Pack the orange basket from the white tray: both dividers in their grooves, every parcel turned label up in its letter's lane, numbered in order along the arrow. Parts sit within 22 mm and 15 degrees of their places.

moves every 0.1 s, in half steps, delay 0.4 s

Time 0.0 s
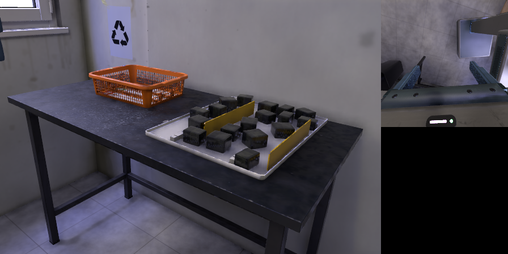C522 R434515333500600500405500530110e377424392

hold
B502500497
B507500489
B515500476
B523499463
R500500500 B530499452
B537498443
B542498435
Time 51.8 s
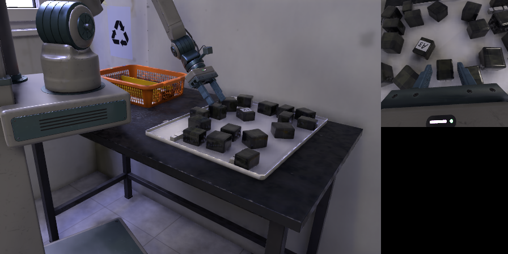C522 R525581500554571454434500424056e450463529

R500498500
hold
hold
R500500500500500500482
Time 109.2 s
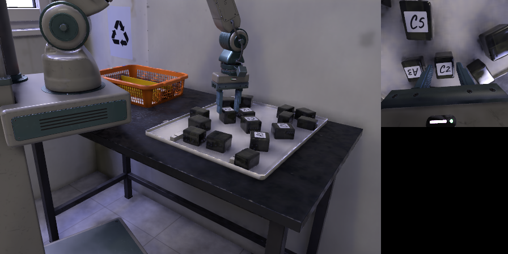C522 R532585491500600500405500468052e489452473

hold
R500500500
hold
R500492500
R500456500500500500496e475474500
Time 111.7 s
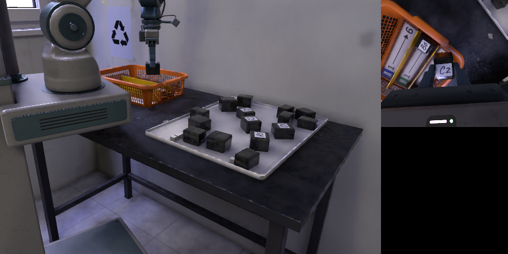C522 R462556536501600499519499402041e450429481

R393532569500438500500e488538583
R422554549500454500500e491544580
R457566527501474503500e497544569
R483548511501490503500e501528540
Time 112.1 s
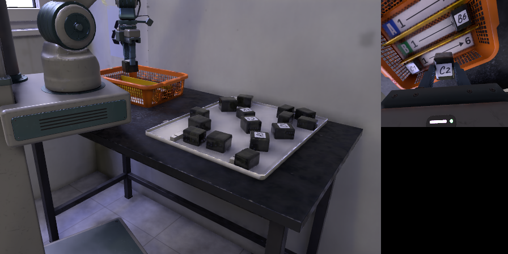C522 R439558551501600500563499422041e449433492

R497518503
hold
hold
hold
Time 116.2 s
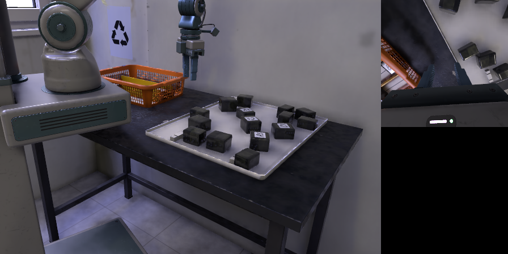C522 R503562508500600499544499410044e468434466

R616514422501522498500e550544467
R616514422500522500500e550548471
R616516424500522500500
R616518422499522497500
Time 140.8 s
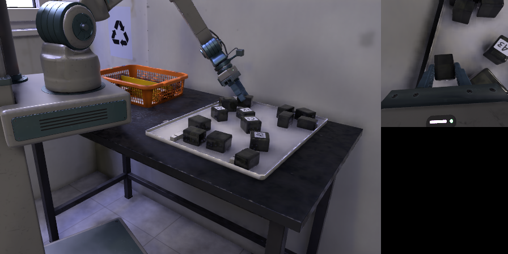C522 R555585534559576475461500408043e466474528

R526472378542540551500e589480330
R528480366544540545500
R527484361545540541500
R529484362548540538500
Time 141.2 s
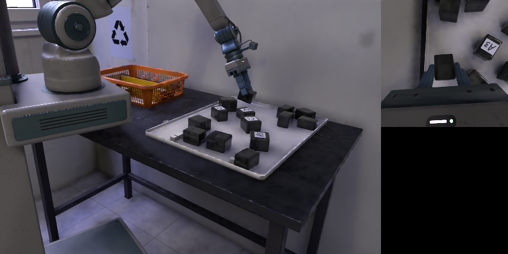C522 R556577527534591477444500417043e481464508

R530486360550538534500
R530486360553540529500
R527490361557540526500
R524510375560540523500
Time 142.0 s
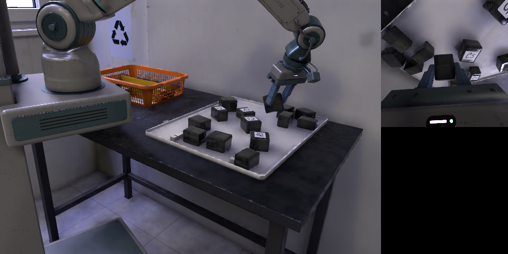C522 R567570473483590539409501460043e503471441

R499522504
hold
R500500500500500500500
R500500500
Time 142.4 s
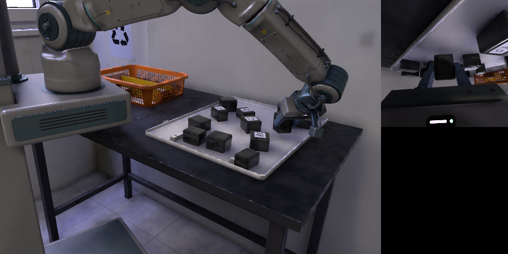C522 R570583459488568573401500484043e505493418

hold
R500500500490500499510
R499500502465500496500
R498500506439500493500
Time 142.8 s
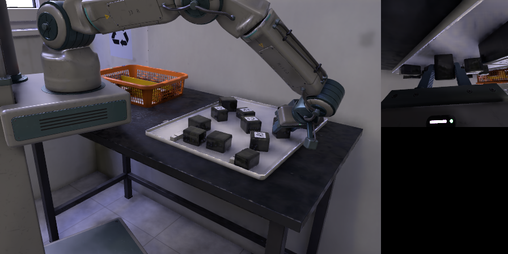C522 R570585460490565576401501487043e505496416

R497500509415498489500
R498500506400498489500
R499498504396500487500e491422696
R498496506398500488500e488462686
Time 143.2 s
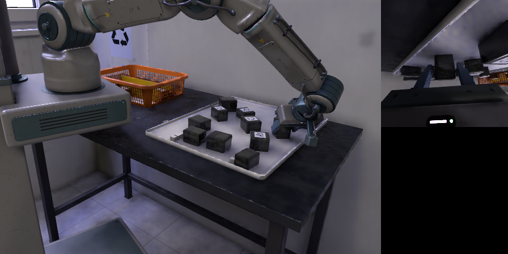C522 R570586460491572569401500487053e505491419

R498498506400500489500e490502674
R502500505400500489500e490538681
R501502504403500487500
R501498504415500487500
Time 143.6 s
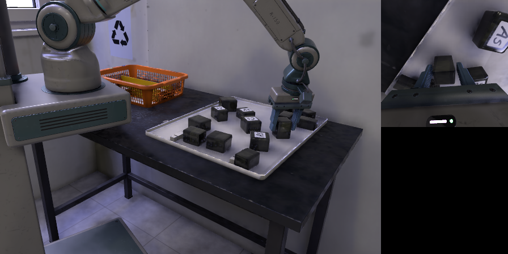C522 R570586461498599513401500487053e504471451

R501496504448500492500
R500498500478500497500
hold
hold
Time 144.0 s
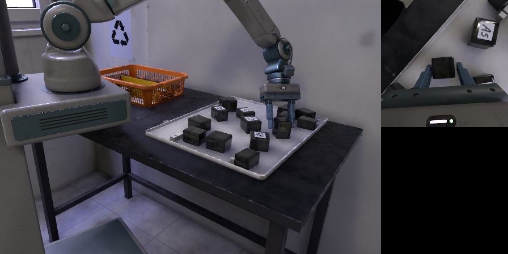C522 R570586462506585448401499487053e502476486

hold
R500500500500500500487
hold
hold
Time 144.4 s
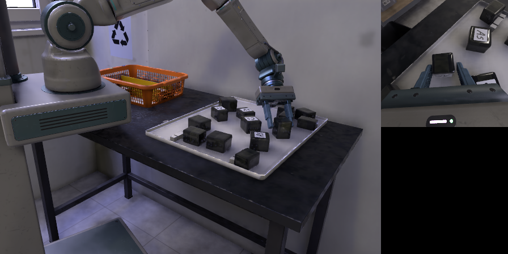C522 R570585462509571430401500488053e500484498

hold
hold
R501494498518500502496
R501482498549500506500
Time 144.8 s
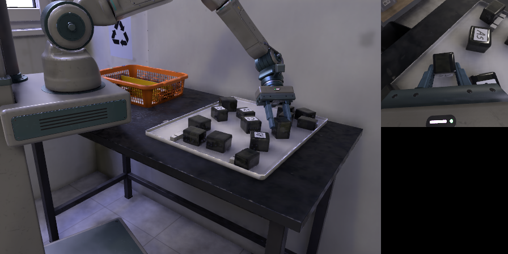C522 R570585463509571430401500488043e500484498

R499478496577500510500
R499480497593500511500e507418327
R501490498601500514500e506454326
R503498499604500513500e511496330
R503510499606500512500e516538319
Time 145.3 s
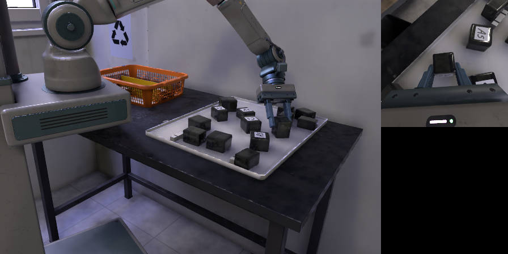C522 R570584463508580441401500487043e500478491

R502520501606502512500
R503520499598502511500
R503516499576500507500
R500510500549500504500
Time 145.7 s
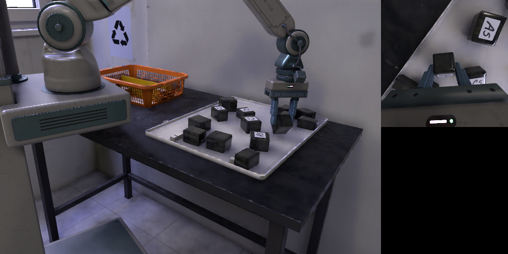C522 R569582462498600503401499487043e503468457

R499506502525500502500
hold
hold
hold
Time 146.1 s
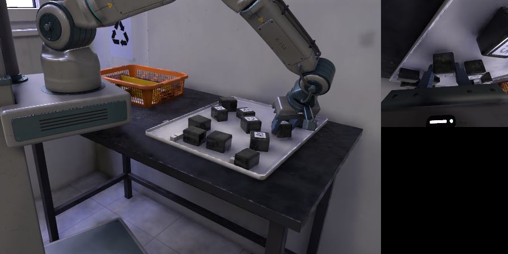C522 R570586462491578562401499487043e506486425

hold
hold
R499502502
hold
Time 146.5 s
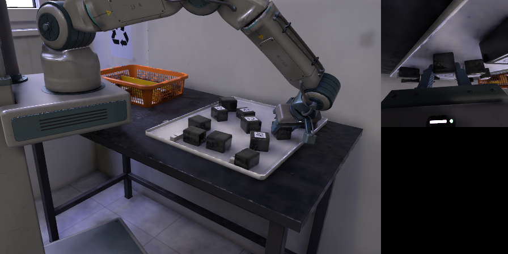C522 R570587462490571570401500487043e506492421

hold
R499502502478500497510
R499502504453500494500
R498498506429500492500
R499496504415500489500
R501492503415500487500
R501490503426500489500
R501492498451500494500
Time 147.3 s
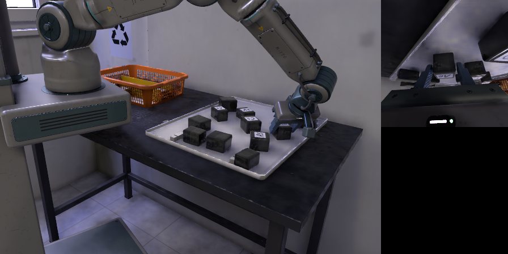C522 R569587462492580559401500487053e506485426

hold
hold
R501502496
R500502500500500500487
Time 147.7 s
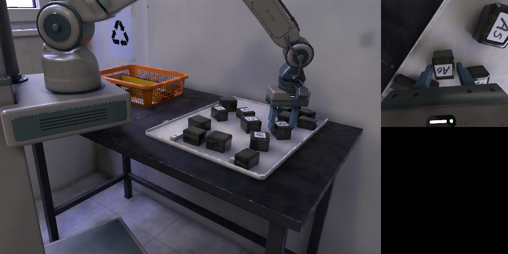C522 R569586463499600509401500487053e504470457

R499500502
hold
hold
R500492500500500500496
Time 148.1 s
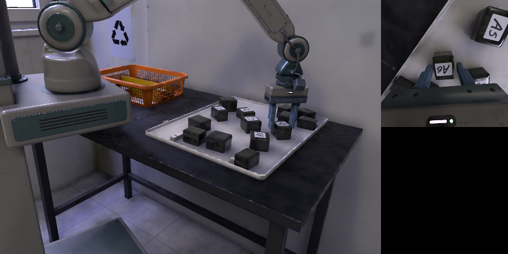C522 R569586462500600500401500487053e503469463

R497456503
R492418510500502500500
R473396535500508500500
R451404561500512500500
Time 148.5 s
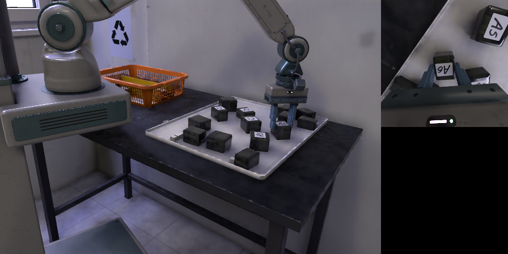C522 R569586463500600500401500487043e503469463

R429432588500516500500e434430555
R418460601500520500500
R414480608499522502500
R412486607499522502500
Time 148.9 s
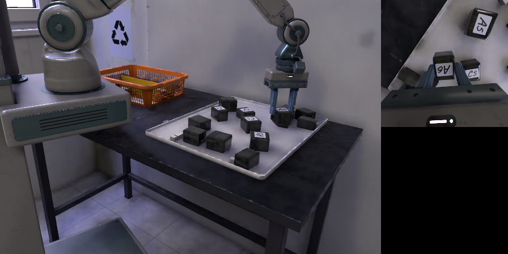C522 R567572465500600500401500489043e497460464

R412486607500520500500
R412486607500520500500
R413486610502522501500
R411486609502522501500
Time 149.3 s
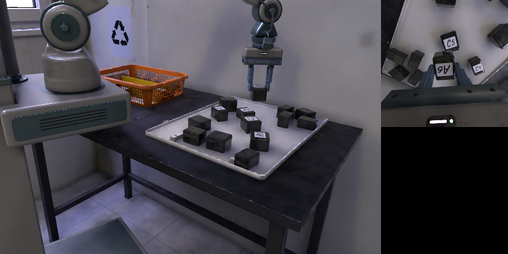C522 R551562485501600500400501503043e484448475

R412486607500522500500
R414486608500520500500
R414486608501520503500
R413486610501522503500
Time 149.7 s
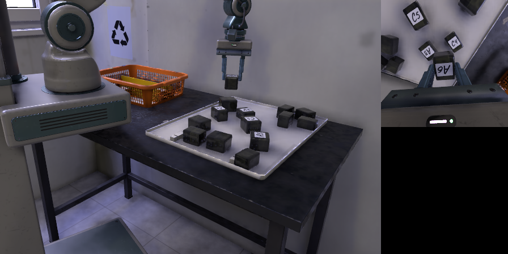C522 R533560507501600500402501518043e472442486

R411486609500522500500e443498548
R411486609500522500500e443502548
R412488607500520500500e448506545
R415496604502520501500e454512546
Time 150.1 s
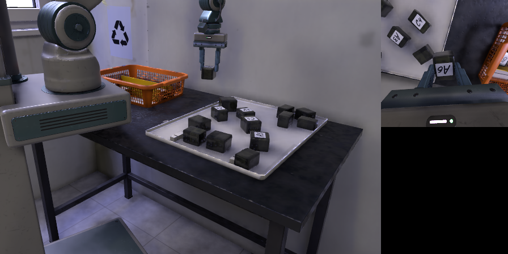C522 R515557529501600500405501532043e460439494

R422526598502520501500
R433560583502518501500
R459584551500510500500
R481584523
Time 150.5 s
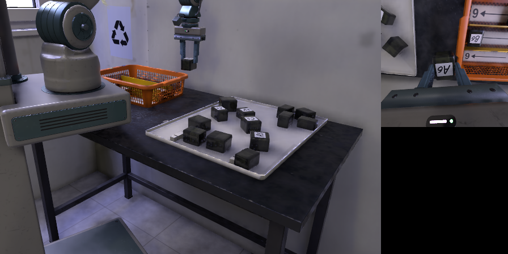C522 R497554551501600499411501546043e449439504

R497556503
hold
hold
hold
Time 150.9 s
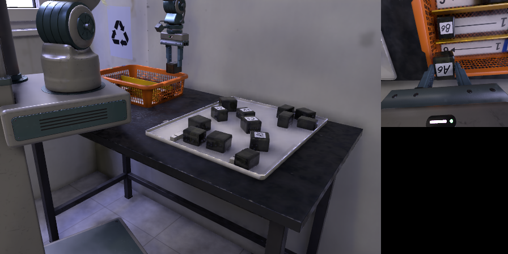C522 R483564567501600500417501556043e444446516

R500500500
hold
hold
R501498498
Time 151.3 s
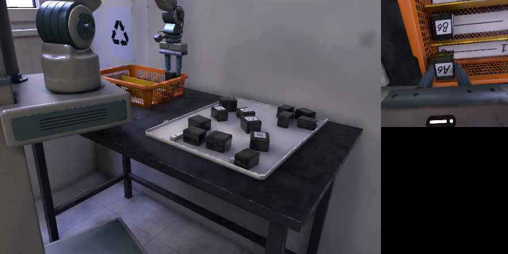C522 R483571568501600500417501556043e445450519

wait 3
R498534499
R497566497501502503500
R495578496
R498560499
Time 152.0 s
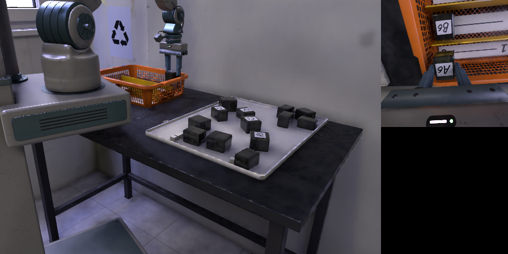C522 R483571568501600500417501556043e445450519

R497534501
R499512502
hold
hold
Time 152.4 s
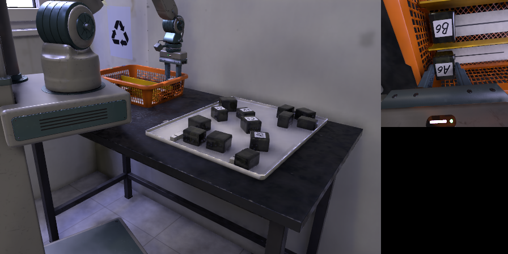C522 R483581567499600500418499557043e449455523

R501500498500500500510
R501500498500500500503
R500476500
R500434500
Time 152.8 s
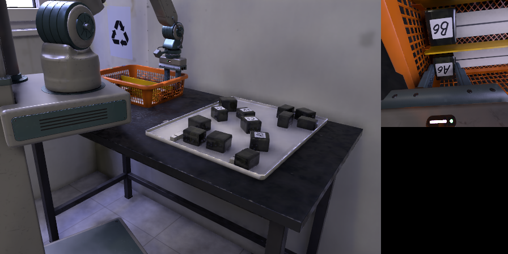C522 R482586568500600500418499557043e450458525

R506398489500494500500
R514382471500486500500
R531404441500474500500
R549444407498460499500
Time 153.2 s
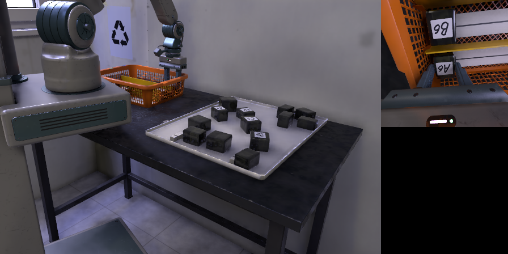C522 R482583568499600500418499557046e449457524

R561484386498448499500e533466435
R566506379498444499500
R564514378500444500500
R564516378500444500500
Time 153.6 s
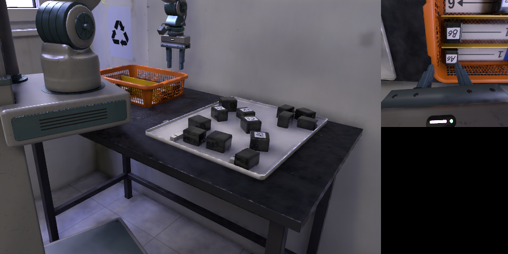C522 R486562559500600501411500546046e447444512

R566516377500444500500
R564518378498444499500
R566518379498444499500
R564518378498444499500
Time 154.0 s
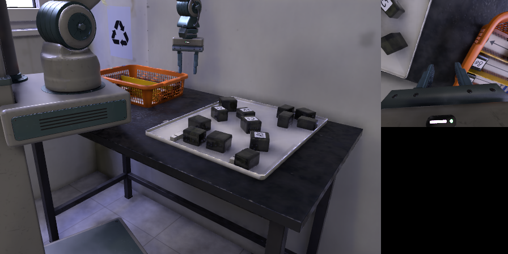C522 R500563535500600500400500508046e455438499

R566516377500444500500
R564516376500444500500
R564516378500444500500e543516426
R564516378501444498500
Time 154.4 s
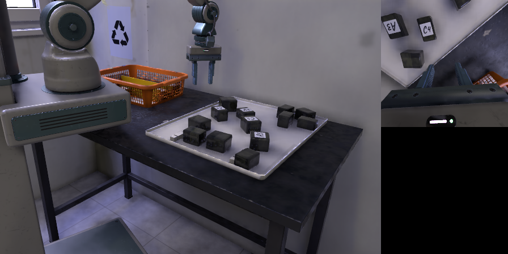C522 R513567510500600499405500469046e466438485

R564518378500444500500
R566516377498444499500
R566518379498444499500
R564516378501444498500
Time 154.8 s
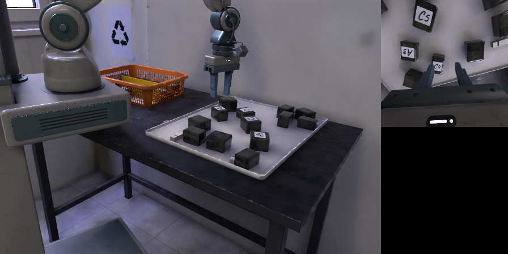C522 R526570485500600500424500435046e477440469

R559516385501448498500
R551512401500456500500
R536508434500468500500
R518504468
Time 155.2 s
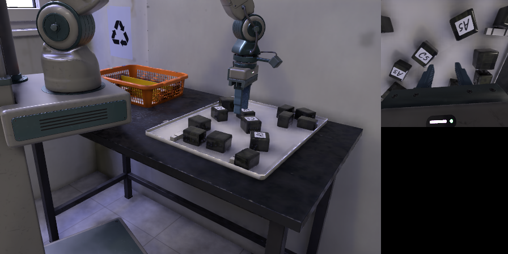C522 R540574460500600499455499411046e485446452

hold
hold
hold
hold
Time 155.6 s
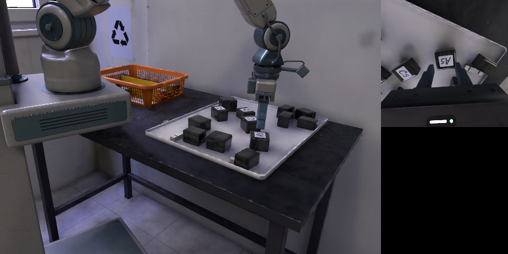C522 R549576442500600500481500402046e489453436

R500500500500500500519
hold
hold
hold
R500512500498498499500e505508493
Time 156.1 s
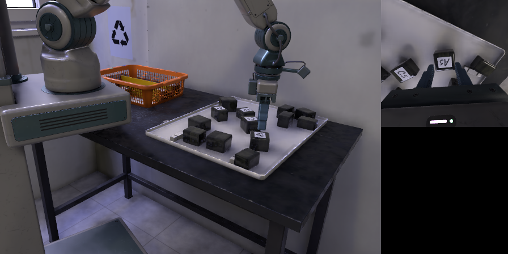C522 R549576442500600500482500402046e489453436

R498536499e516522484
R498552499500498500500e522532484
R498548499500498500500e522530493
R500532500
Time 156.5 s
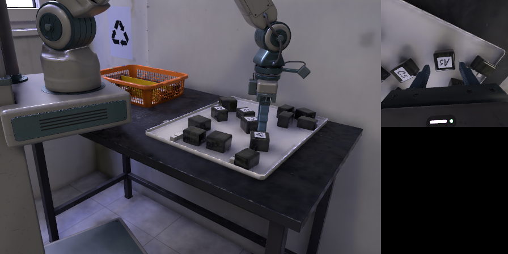C522 R549576442500600500482500402065e489453435

hold
R500504500
hold
hold
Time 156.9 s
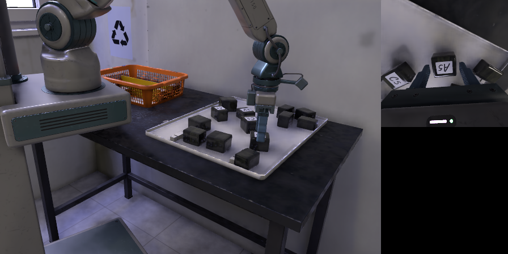C522 R549585442500600499483499401065e493459433

R500500500500500500485
hold
hold
hold
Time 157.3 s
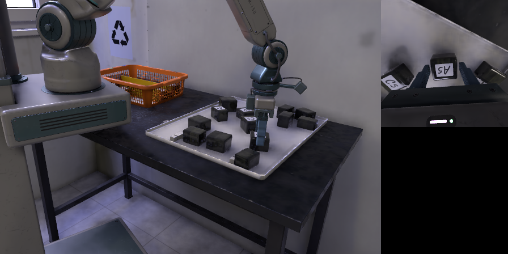C522 R549586442501600499483499401065e494460433

R498476506500502500496
R494438513500506500500
R479414537500516500500
R456418572500530500500
R439442602499542502500
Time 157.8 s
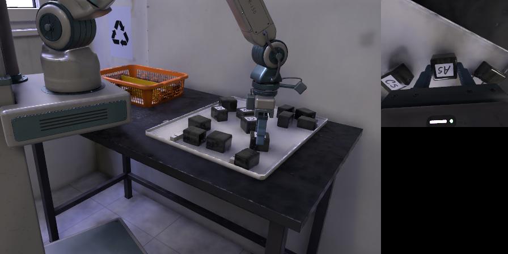C522 R549586442500600499483499401054e494460433

R432464616499548502500
R429478619502552501500
R429482619502552501500
R428482621500552500500
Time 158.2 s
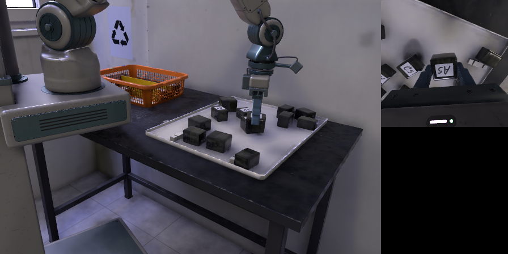C522 R544572449501600499472499404054e486449439

R430482622500552500500
R428482621500552500500
R429482619502552501500
R429482619501552503500
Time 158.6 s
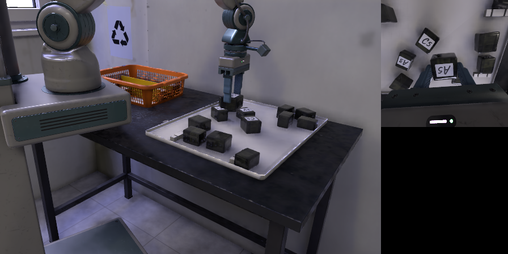C522 R530567473501600499441500420054e478440455

R428482621501552503500
R429482619500552500500
R429482619500552500500
R429482619500552500500
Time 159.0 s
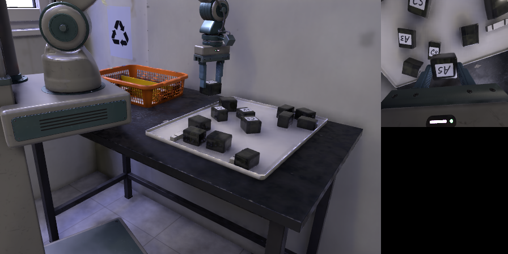C522 R515563498501600499416500446054e469435470

R428482621500552500500
R428482621502552501500
R428482621502552501500
R431484618500552500500
